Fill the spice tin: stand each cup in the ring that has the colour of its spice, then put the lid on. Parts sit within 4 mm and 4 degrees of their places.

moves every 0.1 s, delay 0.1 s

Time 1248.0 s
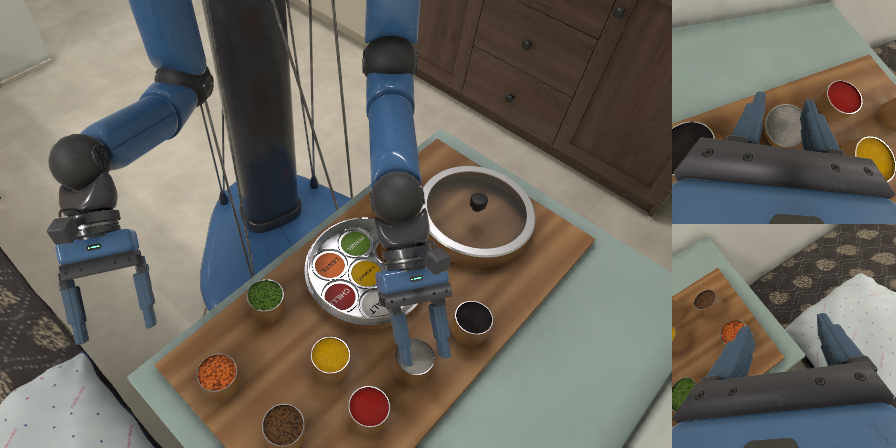C553 R427675336522559422404500472078e431666455 L532690335518558420402500478045e523659461

L498478507
L498489508
L499501506
L500504503
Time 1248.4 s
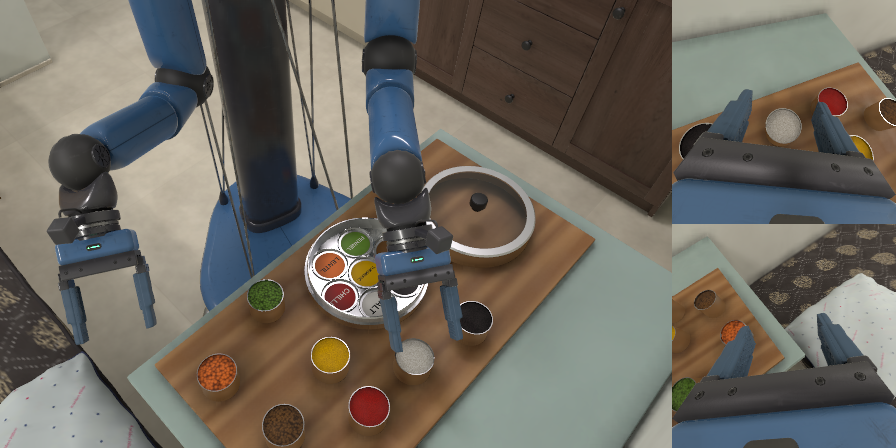C553 R427675336522559422404500472078e431666455 L531682337518558421402500478078e523659463

L500502501
hold
hold
L500506498
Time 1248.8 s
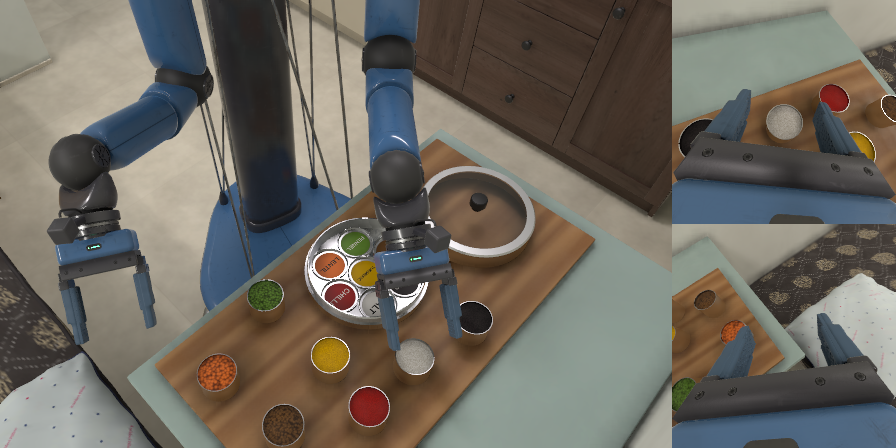C553 R427675336522559422404500472078e431666455 L531684338518558421402500478078e523660464

L501512495
L502513493
L502512494
L501509496
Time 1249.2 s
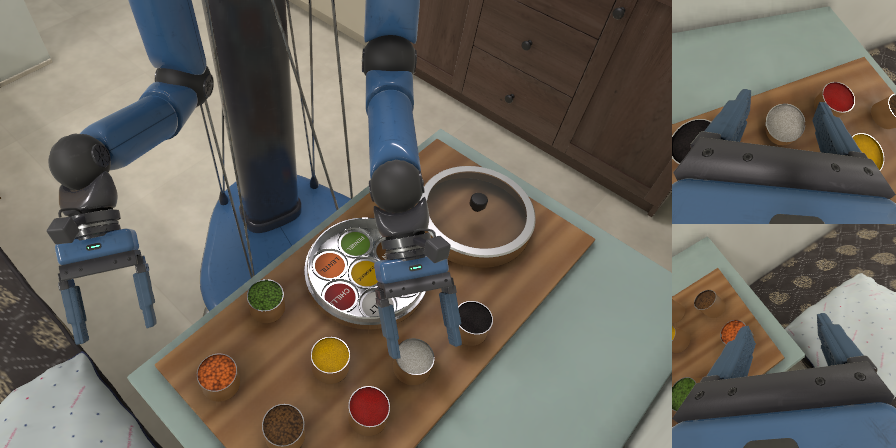C553 R427675336522559422404500472078e431666455 L532688336518558421402500478078e523659462

L500506498499500500467
L500503499
L500502499
hold
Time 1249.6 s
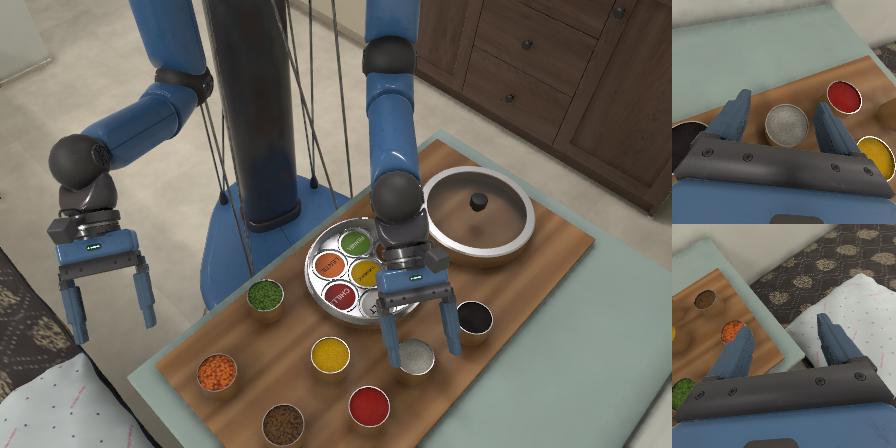C553 R427675336522559422404500472078e431666455 L532691335518557420402500478073e523659462

L500500500
hold
hold
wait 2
L500492500
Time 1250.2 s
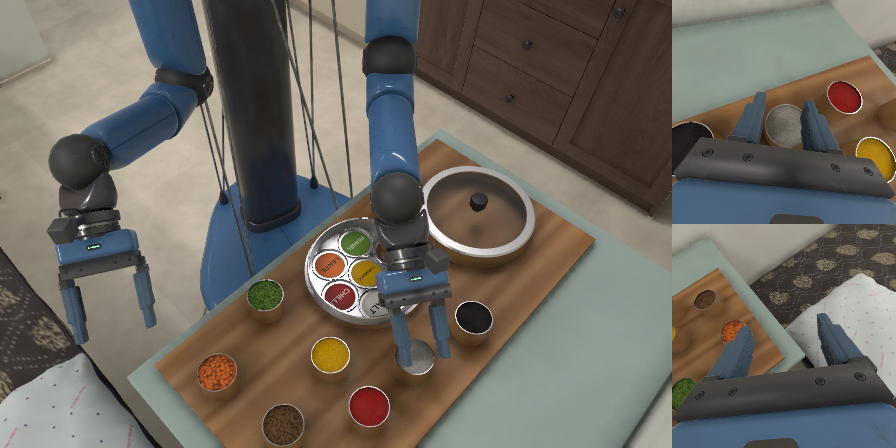C553 R427675336522559422404500472078e431666455 L532691335518557420402500478045e523659461

L500484501500500500533
L499478504
L498478508
L498489508
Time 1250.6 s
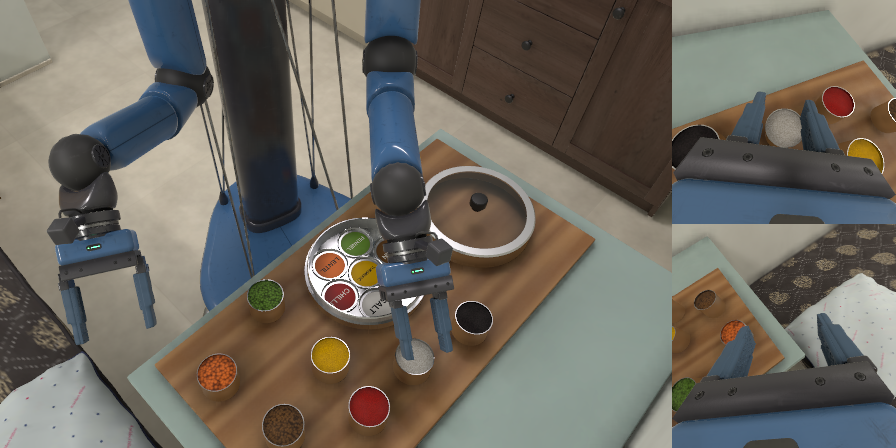C553 R427675336522559422404500472078e431666455 L532685335518557420402500478045e523659462

L499501506
L500505503
L500502501
hold
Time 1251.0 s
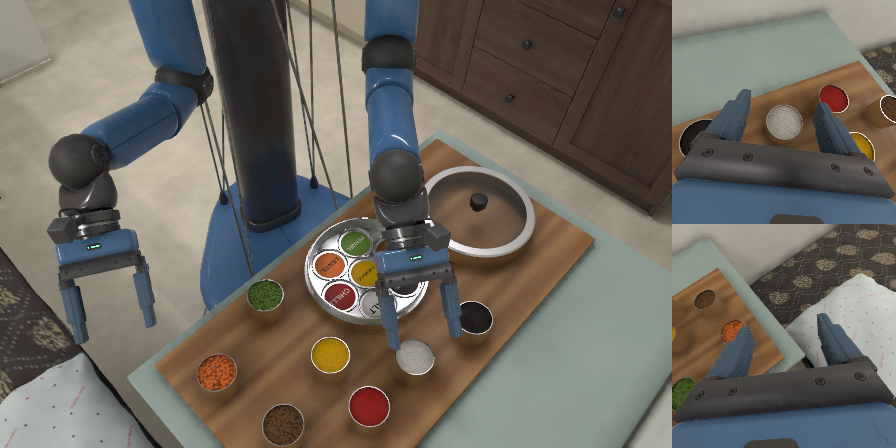C553 R427675336522559422404500472078e431666455 L531683338518557420402500478078e523660464

hold
L501506497
L501513494
L501514494
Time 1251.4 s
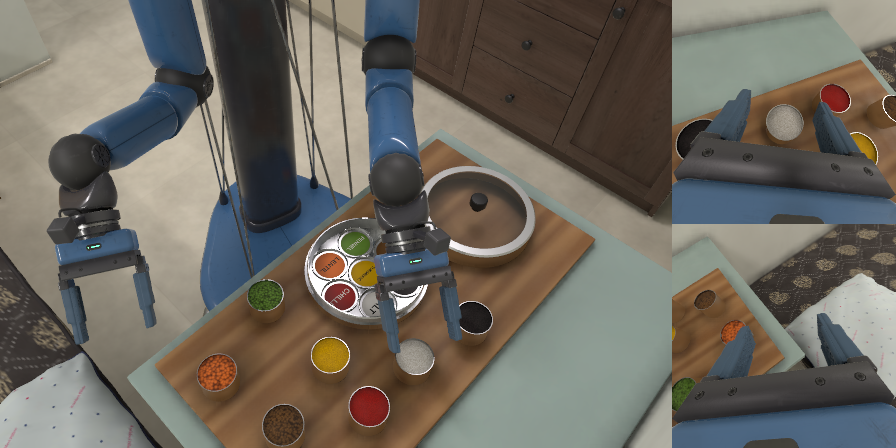C553 R427675336522559422404500472078e431666455 L531685337518557420402500478078e523660464

L501512495
L501509496
L501506497500500500467
L500503498
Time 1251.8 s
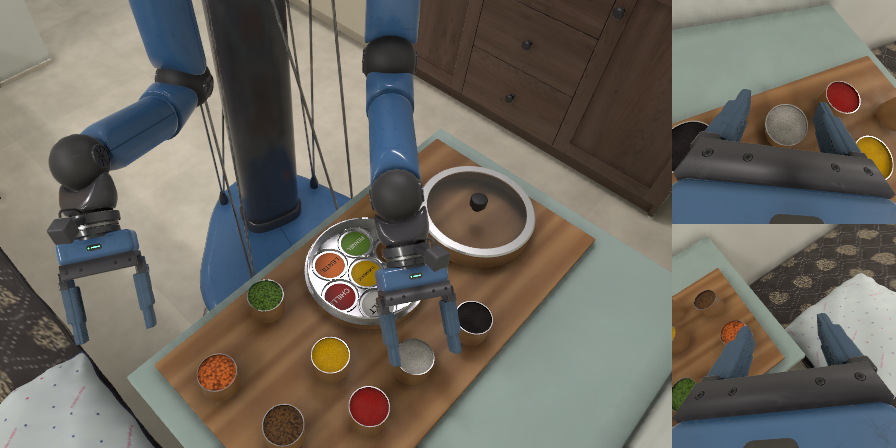C553 R427675336522559422404500472078e431666455 L532690335518557420402500478078e523659462

L500502499
hold
hold
hold
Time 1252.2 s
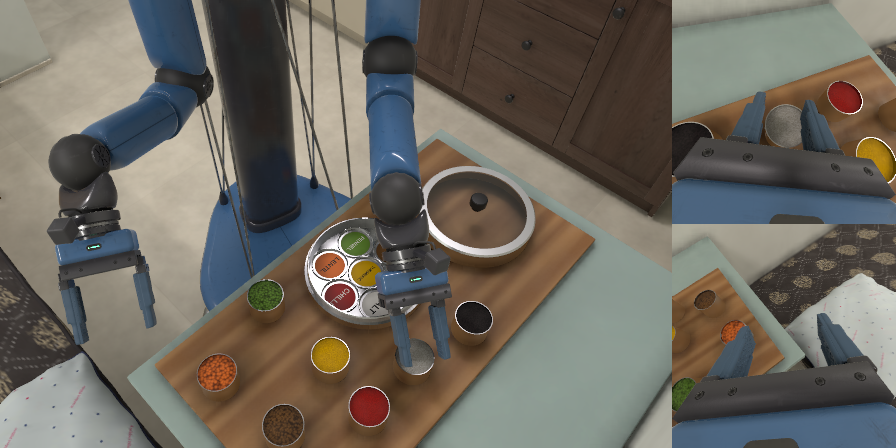C553 R427675336522559422404500472078e431666455 L532691334518557420402500478045e523659461

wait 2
L500492501
L500484501500500500533
L499478504
L498478507
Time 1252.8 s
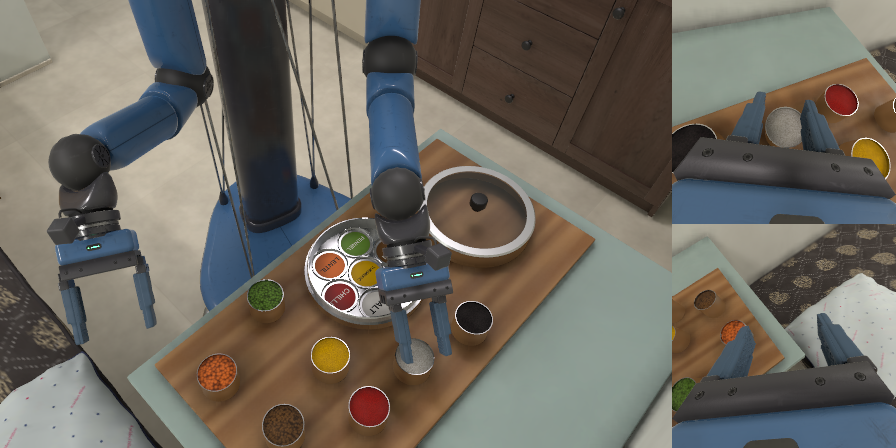C553 R427675336522559422404500472078e431666455 L532689335518557420402500478045e523659461

L498489508
L499501506
L500504503
L500502501
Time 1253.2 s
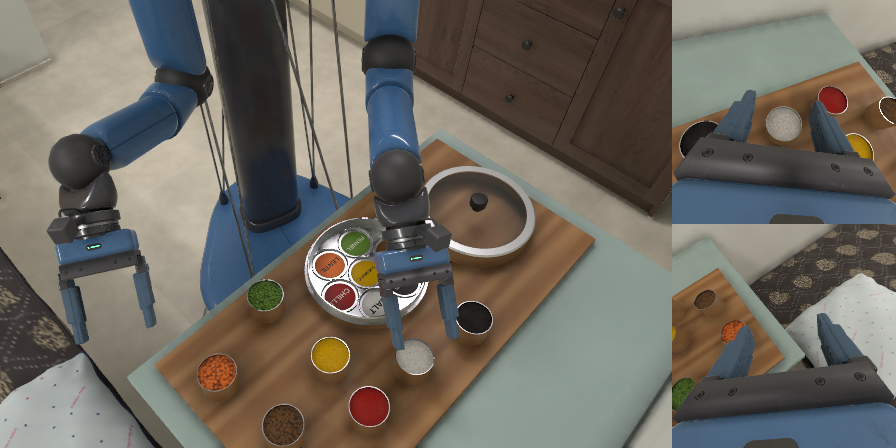C553 R427675336522559422404500472078e431666455 L531683337518557420402500478067e523660464

hold
hold
hold
hold
L501506497
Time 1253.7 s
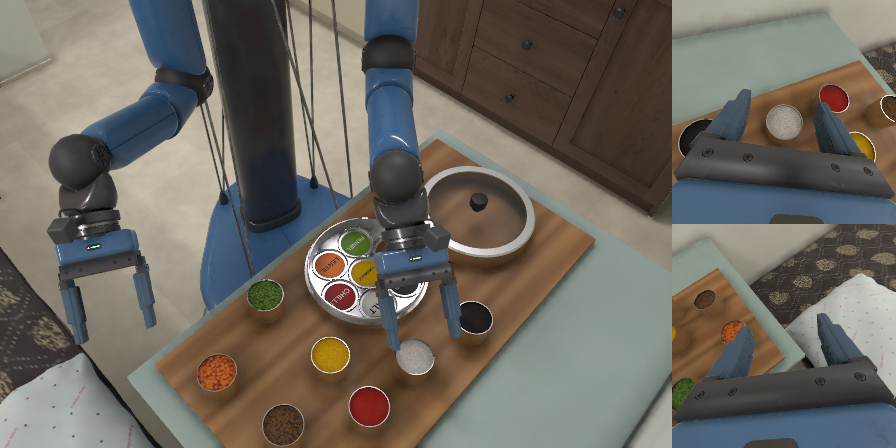C553 R427675336522559422404500472078e431666455 L531684338518557420402500478078e523660464

L501512495
L501514494
L501512494
L501509496
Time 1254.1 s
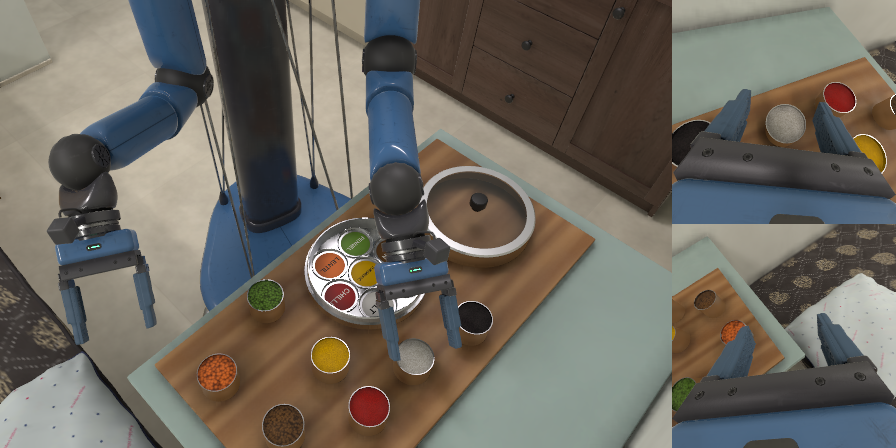C553 R427675336522559422404500472078e431666455 L532689336518557420402500478078e523659463

L501506498500500500467
L500503499
L500502499
hold
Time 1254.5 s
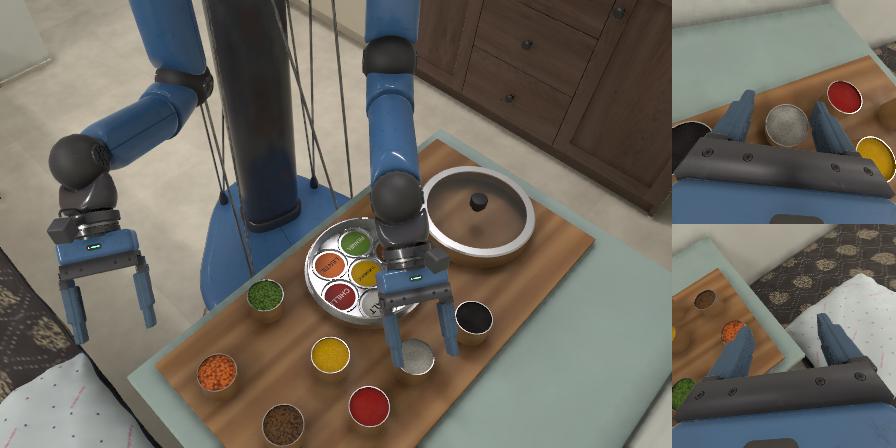C553 R427675336522559422404500472078e431666455 L532691335518557420402500478063e523659461

hold
hold
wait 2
L500492500
L500484501500500500533
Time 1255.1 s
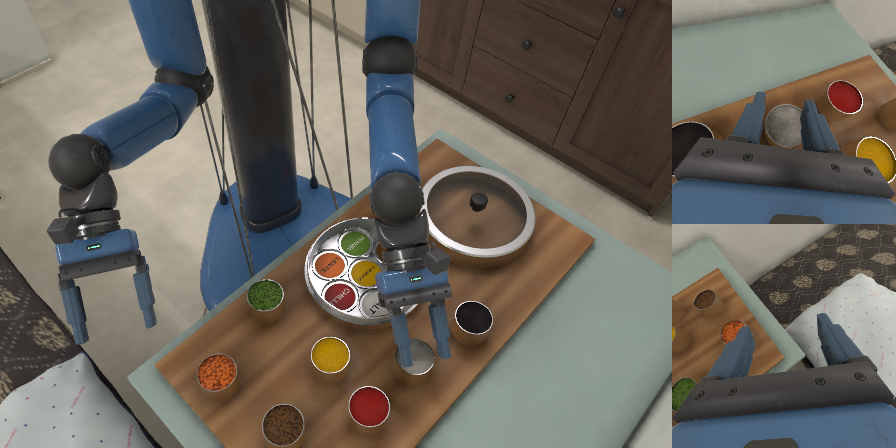C553 R427675336522559422404500472078e431666455 L532691335518557420402500478045e523659461

L499478504
L498478508
L498489508
L499501506
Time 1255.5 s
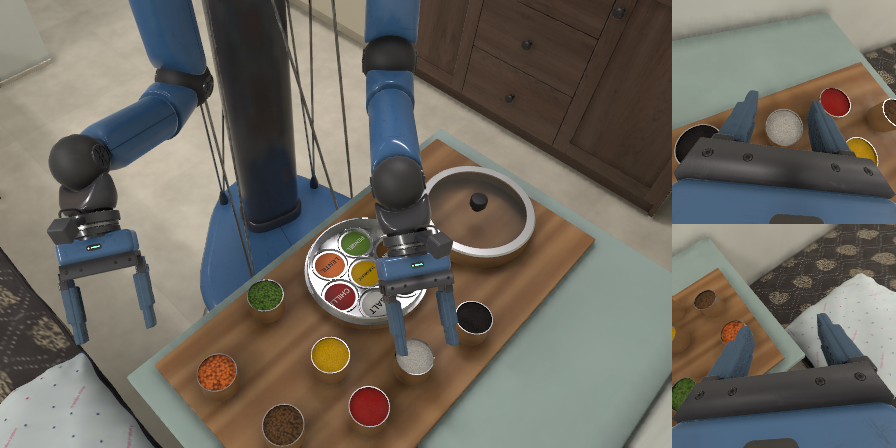C553 R427675336522559422404500472078e431666455 L532683336518557420402500478069e523659463

L500504503
hold
hold
L500507497
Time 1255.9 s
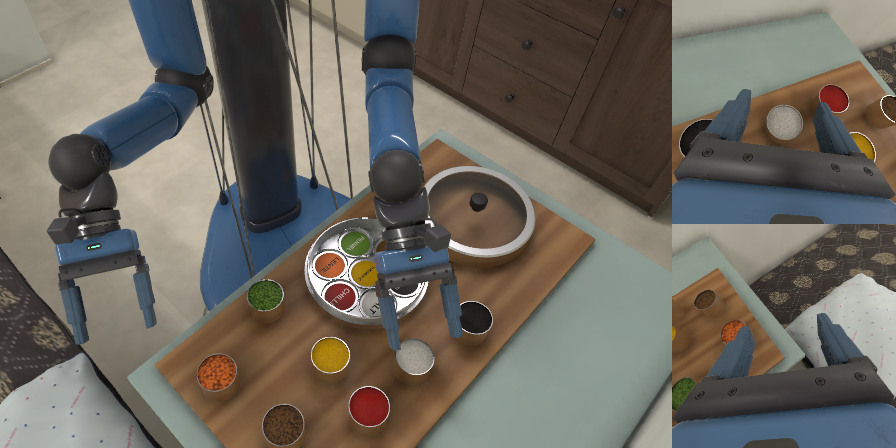C553 R427675336522559422404500472078e431666455 L531683338518557420402500478078e523660464

L501513495
L501513494
L501512494
L501509496
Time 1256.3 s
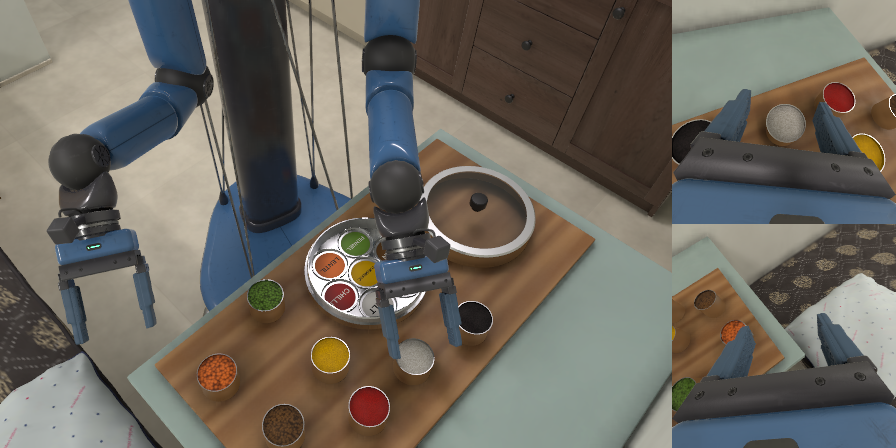C553 R427675336522559422404500472078e431666455 L532688336518557420402500478078e523659463

L501506497500500501467
L500503499
L500502499500500500500
hold
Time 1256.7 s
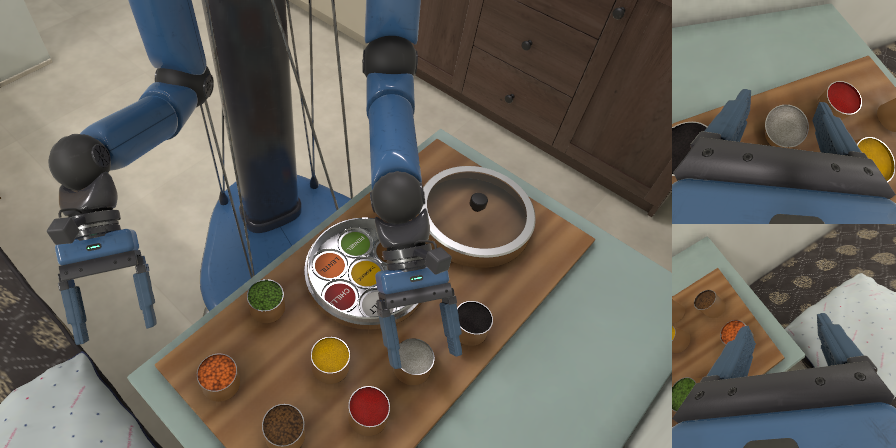C553 R427675336522559422404500472078e431666455 L532691335518558420402500478078e523659461

hold
hold
hold
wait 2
L500492501
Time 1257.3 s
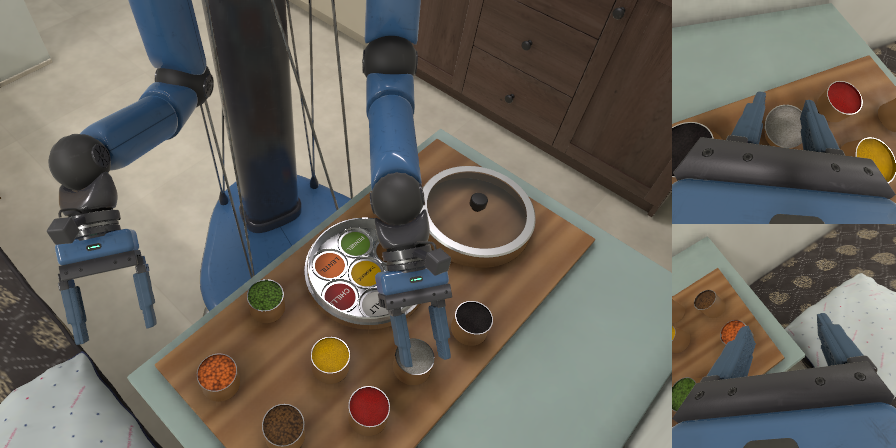C553 R427675336522559422404500472078e431666455 L532691334518558420402500478045e523659461

L500484501500500500533
L499478504
L498478507
L498489508
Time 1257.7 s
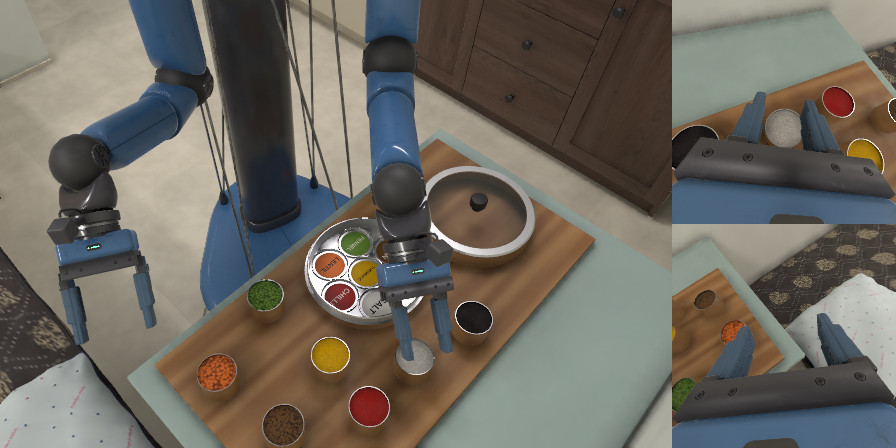C553 R427675336522559422404500472078e431666455 L532685335518558420402500478045e523659462

L499501507
hold
L500502501
hold
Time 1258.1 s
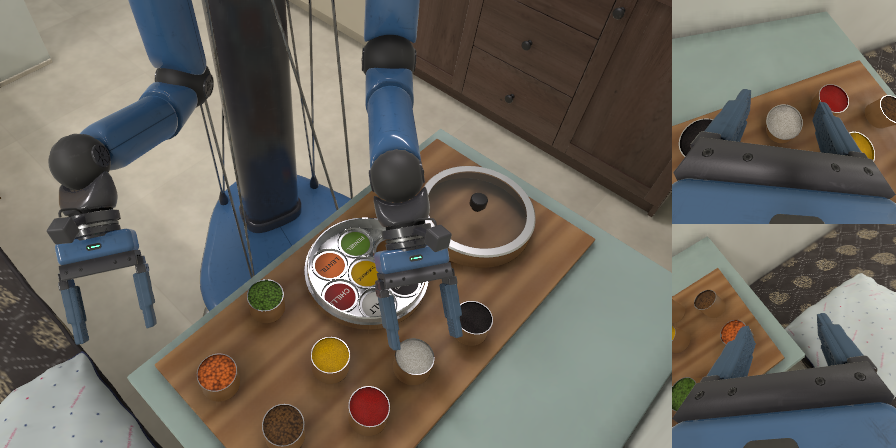C553 R427675336522559422404500472078e431666455 L531683338518558420402500478078e523660464

hold
L500506497
L501512494
L502514494
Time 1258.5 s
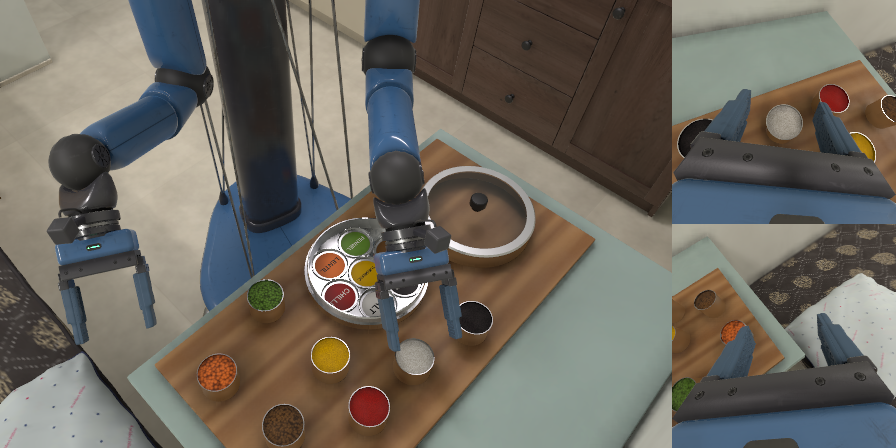C553 R427675336522559422404500472078e431666455 L531685337518558420402500478078e523660464

L501512495
L501509496
L500506497500500500467
L500503498
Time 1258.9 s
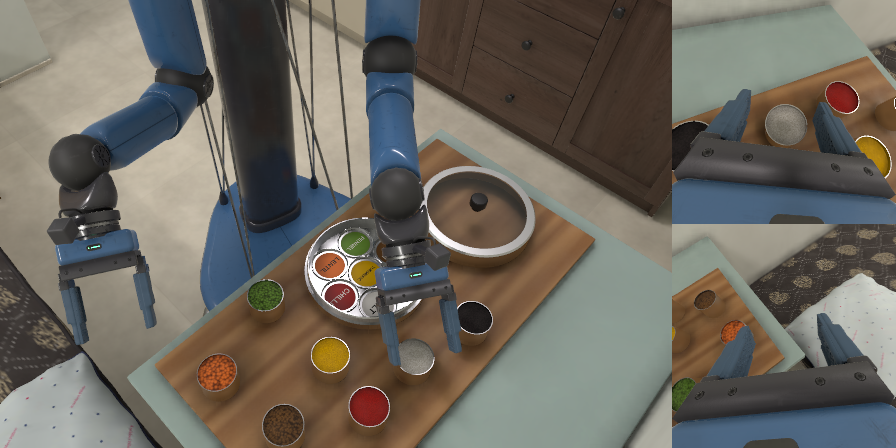C553 R427675336522559422404500472078e431666455 L532690335518558420402500478078e523659462

L500502499
hold
hold
hold
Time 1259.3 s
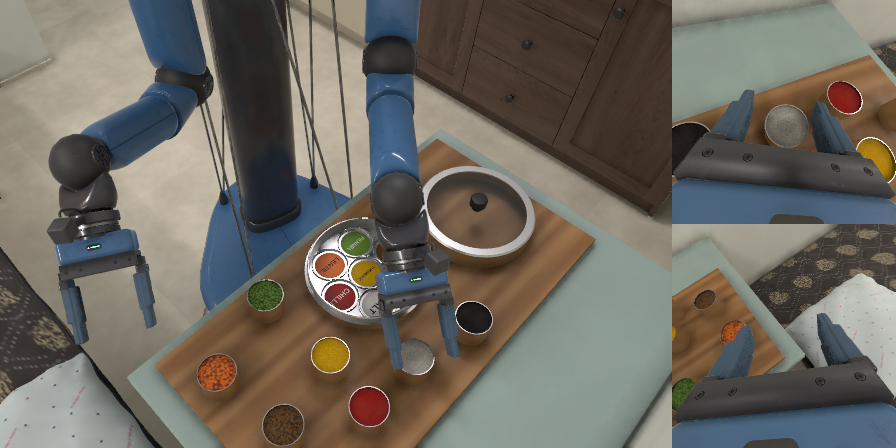C553 R427675336522559422404500472078e431666455 L532691334518558420402500478064e523659461

hold
hold
hold
R508502497500497500500 L500493500
R518504493500494500500 L499486501500500500533
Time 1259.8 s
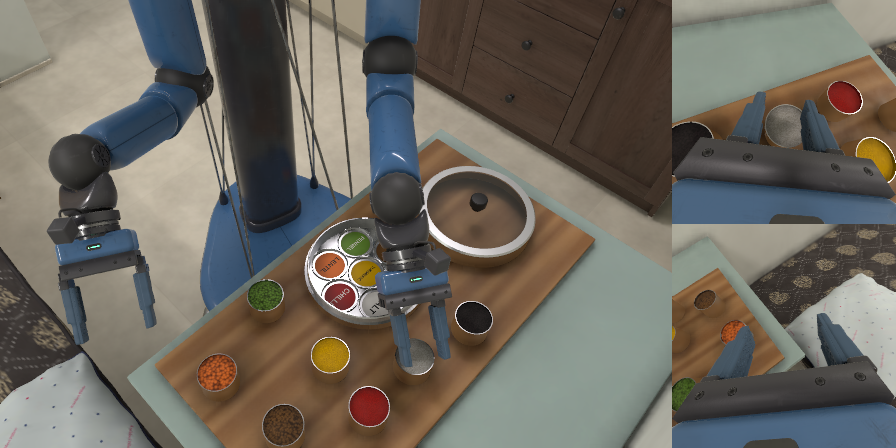C553 R427675336522559422404500472078e431666455 L532691334518558420402500478045e523659461

R528505488500492500500 L498480504
R535507486500491500500 L496479507500501500500
R541509483500490500500 L494491511
R545510482500490500500 L492505513500501500500
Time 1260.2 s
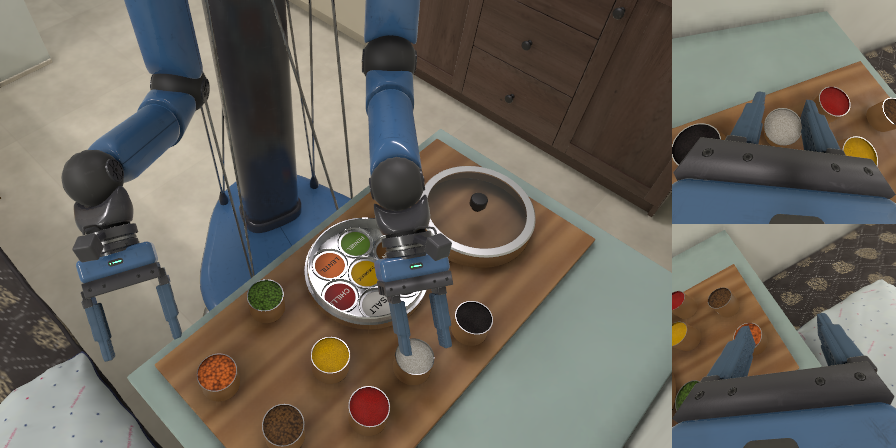C553 R438677331531559425408500462078e430666451 L531684336518558420402500478053e523659462

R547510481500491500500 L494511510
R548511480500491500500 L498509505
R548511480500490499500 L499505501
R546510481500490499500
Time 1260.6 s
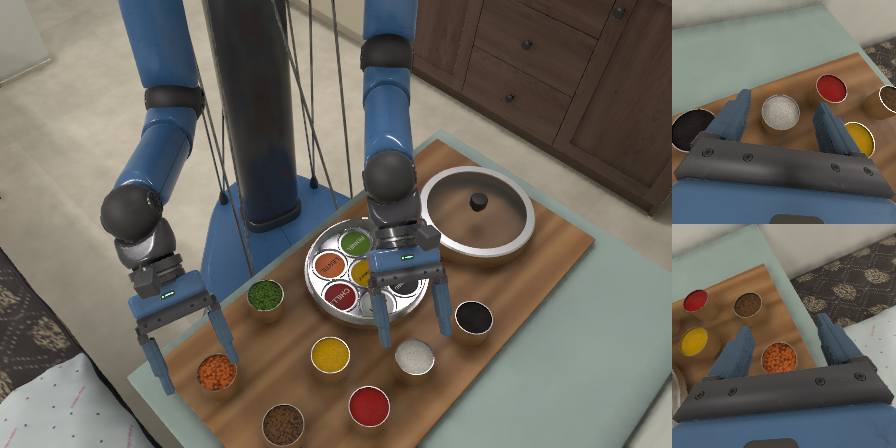C553 R459682323541559430414500449078e430666442 L528686340517558420402500479078e522661467

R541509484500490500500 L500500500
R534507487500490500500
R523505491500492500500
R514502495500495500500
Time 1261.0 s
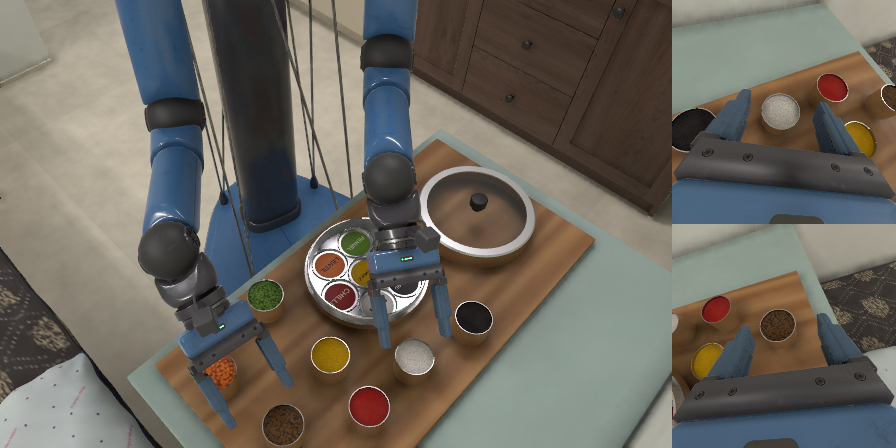C553 R477686316551559437422500437078e432665430 L528687340517558420402500479078e522661467

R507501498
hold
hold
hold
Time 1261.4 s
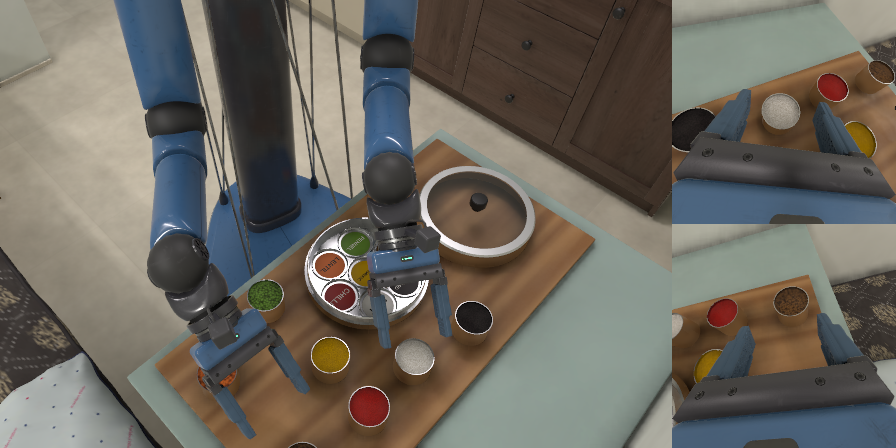C553 R481687314554559440425500434078e433665427 L528687340517558420402500479078e522661467

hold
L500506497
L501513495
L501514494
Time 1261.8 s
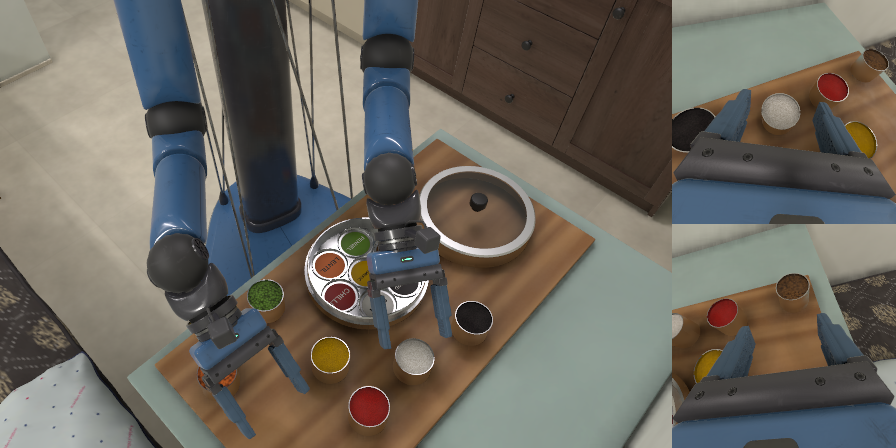C553 R481687314554559440425500434078e433665427 L528688340517558420402500479078e522661466

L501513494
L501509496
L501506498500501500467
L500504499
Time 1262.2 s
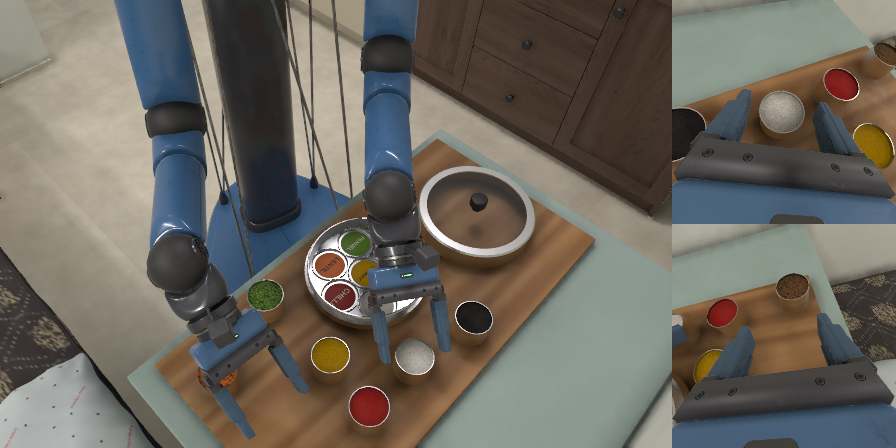C553 R481687314554559440425500434078e433665427 L529694337517558420402500479078e522660464

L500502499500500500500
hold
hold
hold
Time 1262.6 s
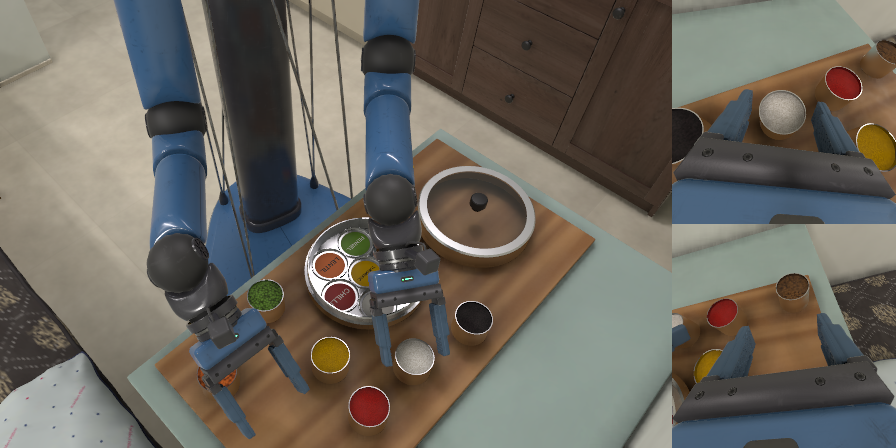C553 R481687314554559440425500434078e433665427 L529695337516558420402500480067e522660464

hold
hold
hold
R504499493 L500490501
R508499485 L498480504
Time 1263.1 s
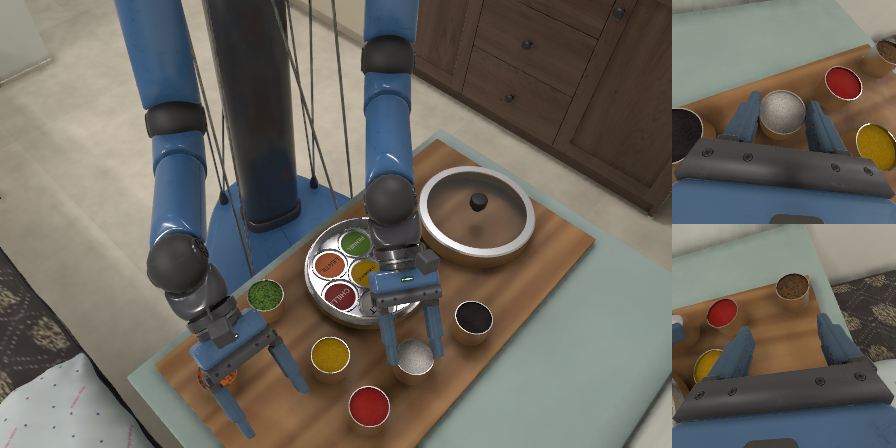C553 R481687314554559440425500434078e433665427 L529695337516558420402500480056e522660464

R512499477 L495472511500501500500
R515500472499500499500 L491469521
R515499472 L485473533500502500500
R513499474 L481482542500503500500
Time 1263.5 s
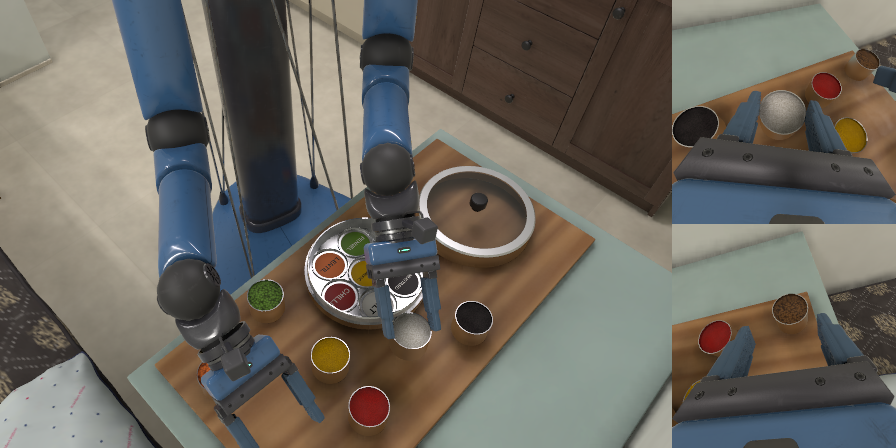C553 R487687303554558439425500433078e436662418 L526683344515558420402500481056e522661468

R510498481 L482491542499503500500
R507499489 L484498536499503500500
R503499495 L489502525500502500500
L493503515
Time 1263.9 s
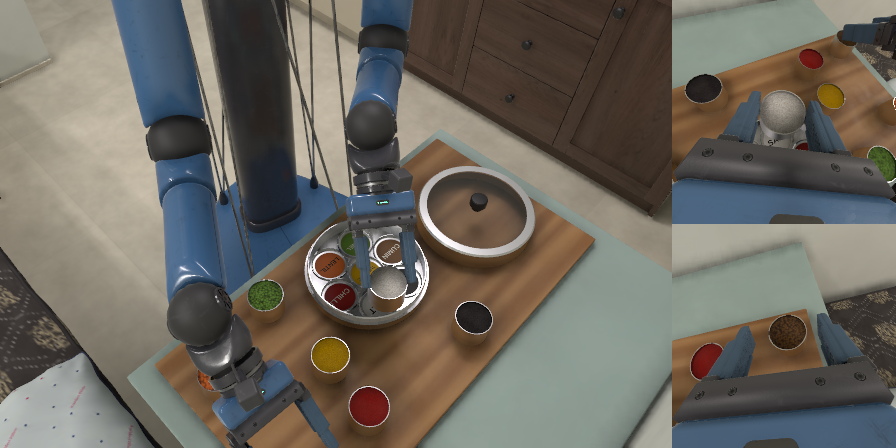C553 R491687296554558439425500433078e439658409 L518680360512558419401500485056e522665483

L496502507500501500500
hold
R500500500
hold
L500499500
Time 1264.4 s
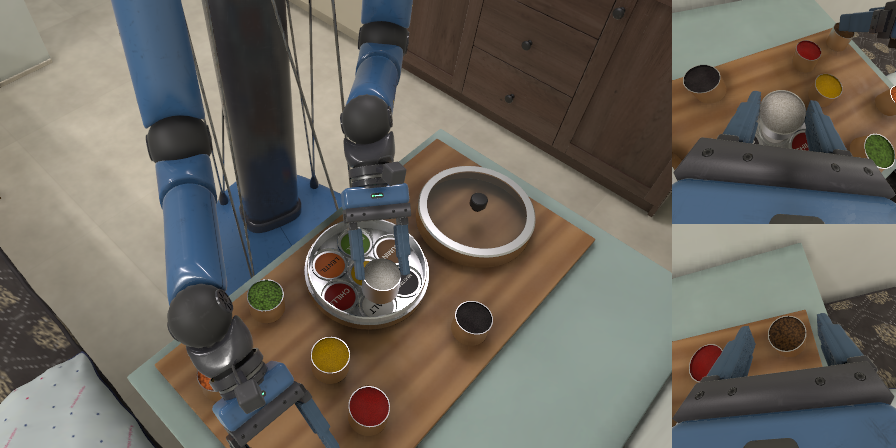C553 R491687296554558439425500434078e439658409 L517681363511558419401500486056e522666487

L500496500503499500500
L500494501505499500500
L500497500505499500500
L500502500504499500500
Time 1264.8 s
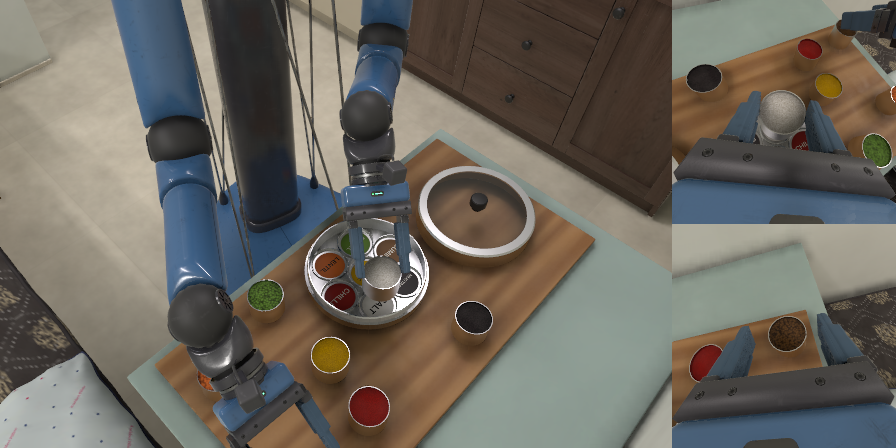C553 R491687296554558439425500434078e439658409 L517679363512562422401501485056e522666485

hold
hold
hold
R501504499 L500512501
R503509497 L500523500
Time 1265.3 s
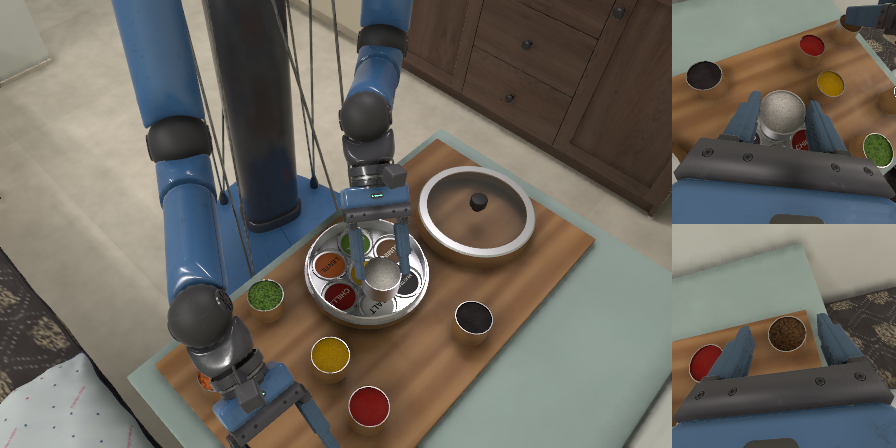C553 R491687296554558439425500434078e439658409 L517680363512564424401501485056e521665483

R504512496 L500525500
R504511495 L500521500
R503510496 L500516501
R502508497 L500510501
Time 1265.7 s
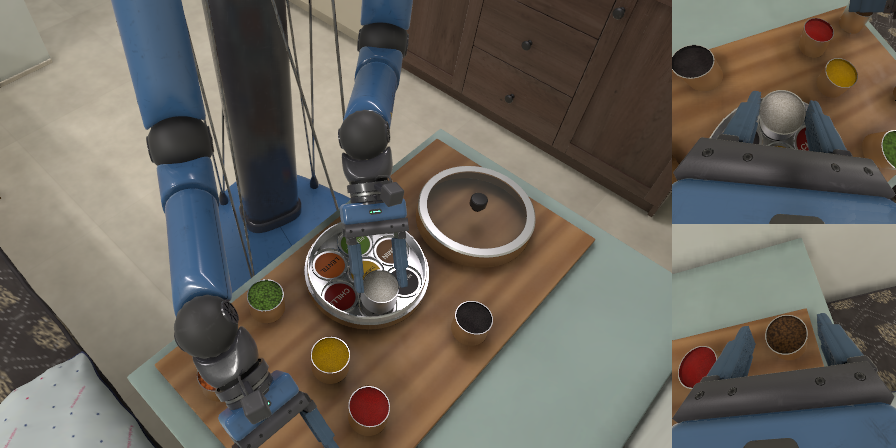C553 R493692294554558439425500434078e440657407 L517690363512564424401501485056e522666485

R501506498 L500506501
R501503499500500500467 L500504501500500500510
R501503500 L500501500500500500505
R501502500
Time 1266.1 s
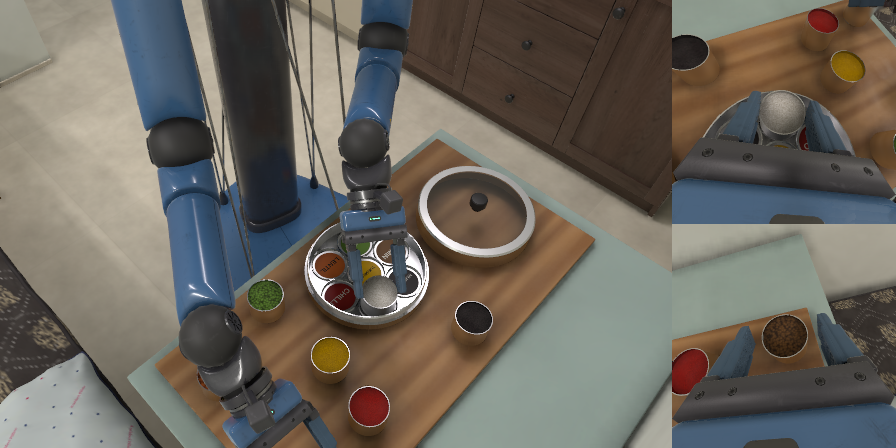C553 R493694293554558439425500434078e440656406 L517694363512564424401501485056e522666486

hold
hold
R500500500
hold
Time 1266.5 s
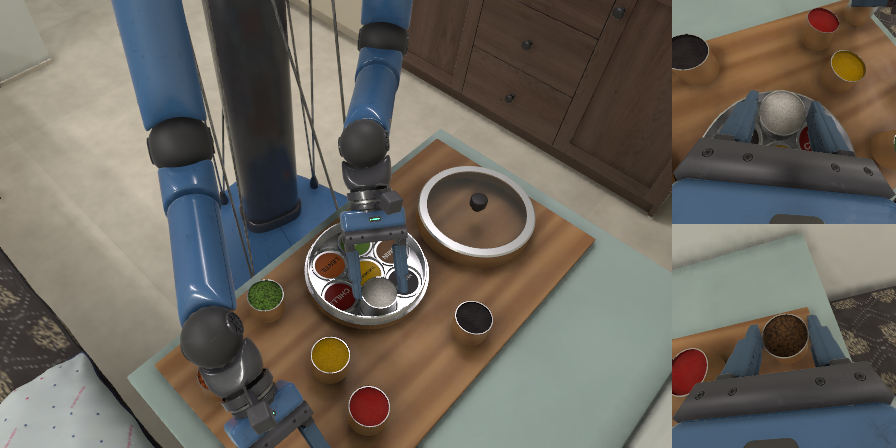C553 R494695293554558439425500434057e440656406 L517694363512564424401501485061e522666486

hold
R500491502 L501491500
R502481505 L503480500500500500517
R506476515499498500500 L512473498500497500500
R509475527499496500500 L525471496499494500500
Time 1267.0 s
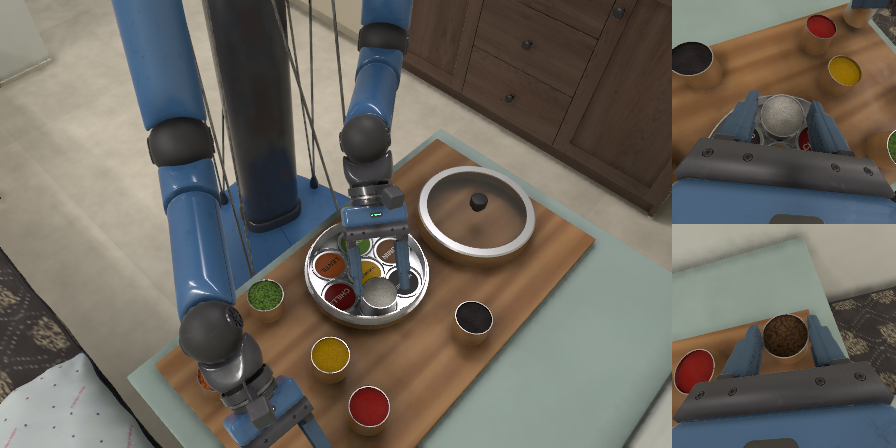C553 R494691294554558439425500434056e440657407 L518690363512564424401501485061e522666486

R513479539500495500500 L540476494498491500500
R517484547500494500500 L551484493498490500500
R518489550500493500500 L556492492498489499500
R518492551500493499500 L556496492497489499500
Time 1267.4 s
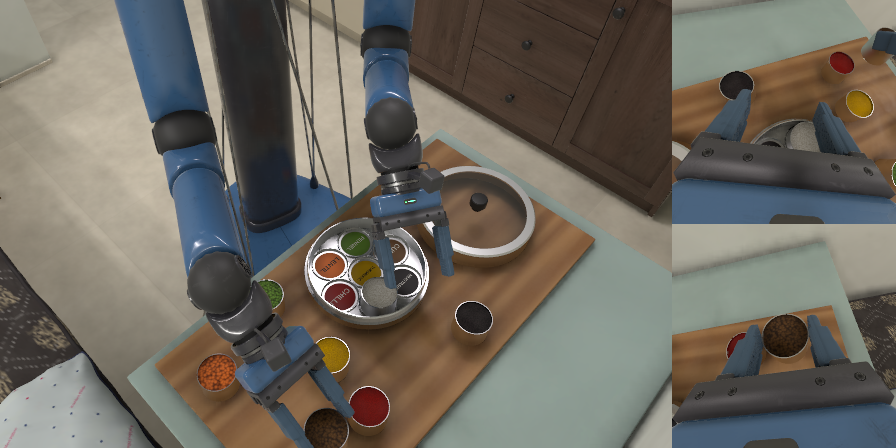C553 R499683310558558443430500429056e439662418 L534680360521562425404500473078e523665482

R518495551500493499500 L549500493497489499500
R518496552500493500500 L540502495498489499500
R518497552500493500500 L528502497499492499500
R518498552501493499500 L517502498499495499500
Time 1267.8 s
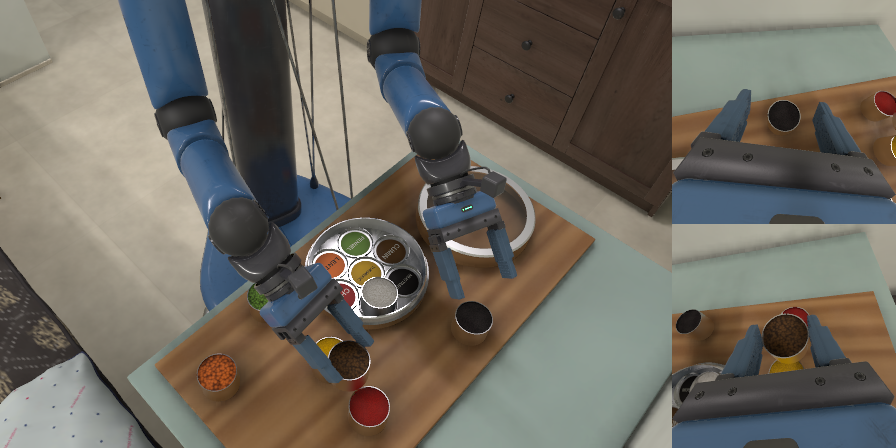C553 R506680332563558449437500422056e436665432 L555679358534559427409500458078e526664477

R518499552501493499500 L508500499499497500500
R518499552500493500500
R518500552500494500500
R517500552500494500500
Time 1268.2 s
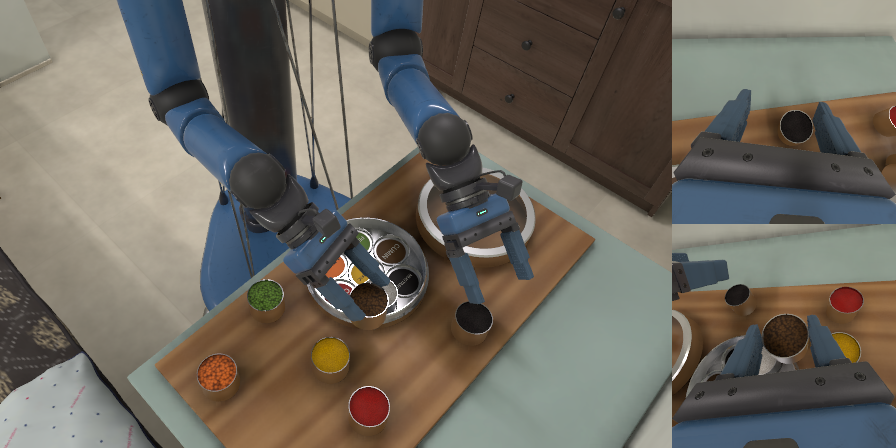C553 R514679355568558455445500416056e430667445 L560680357538559428412500453078e527664476

R517501552500493500500
R517501550500493499500
R515501545500493499500
R513502537501493500500
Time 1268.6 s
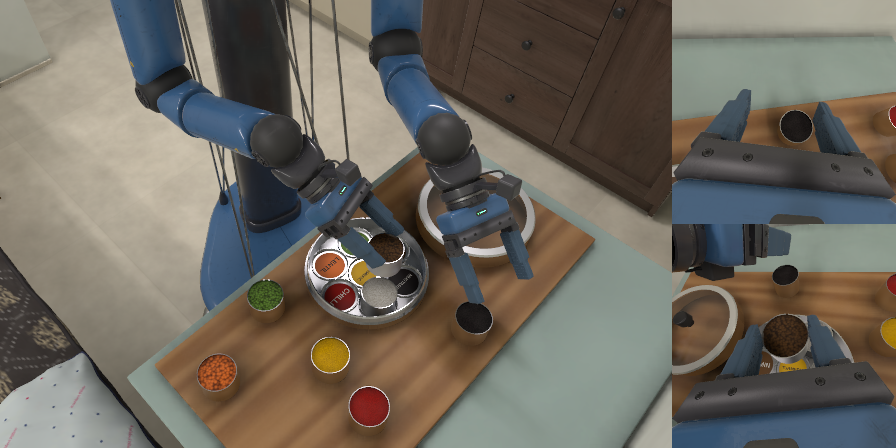C553 R521680378572558462453500412056e422666453 L560680357538559428412500453078e527664476

R509502526501495500500
R505501516500497500500
R502500507500498500500
L500500500
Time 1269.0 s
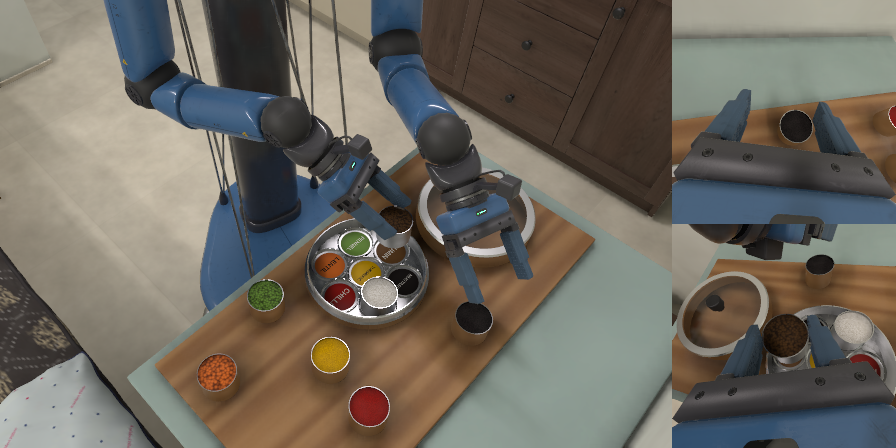C553 R525681390575558467460500408056e418665454 L560680357538559428412500453078e527664476

hold
R500500500
R500502500
R500512501
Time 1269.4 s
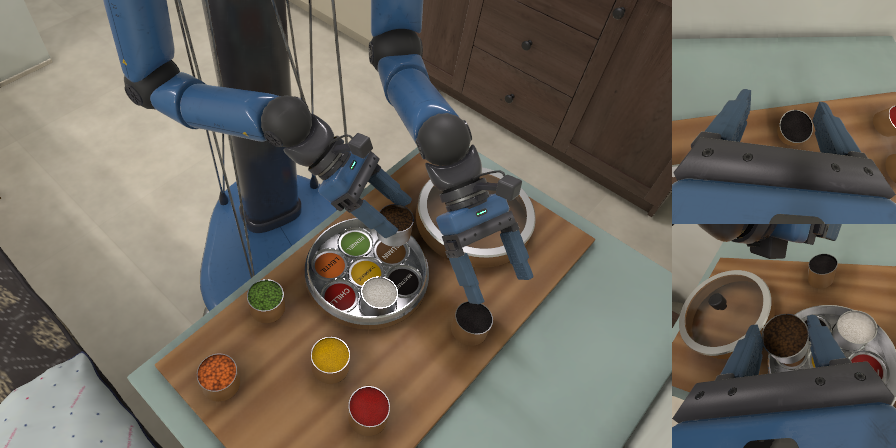C553 R525681390575558468461500408056e418665454 L560680357538559428412500453078e527664476

R500522501
R500524500
R500521500
R500516500
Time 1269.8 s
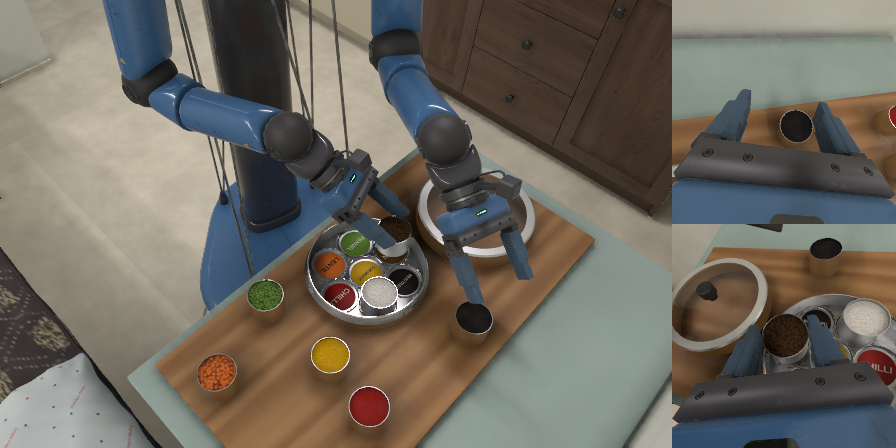C553 R525690390575558468461501408056e417665455 L560680357538559428412500453078e527664476

R500510500
R500506500
R500503501500500500510
R500502501500500500505
